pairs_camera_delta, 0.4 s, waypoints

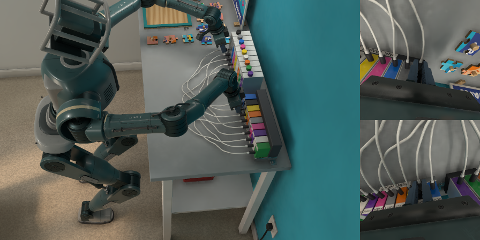R 239 -49 1633, 31 52 80, -12 -81 58, 11. L 202 -332 1834, 32 52 79, -12 -81 58, 11. Base. Camera 1348, 3 -58 -81

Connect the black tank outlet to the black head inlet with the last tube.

R: position x=+18 y=+0 z=+0 rotation rx=+0.2 ry=+1.8 rz=-1.4 grip=-11 | L: position x=+16 y=-1 z=+2 rotation rx=+0.7 ry=+1.6 rz=-1.1 grip=-11 | base forward=+0 left=+0 turn_left=+0.0
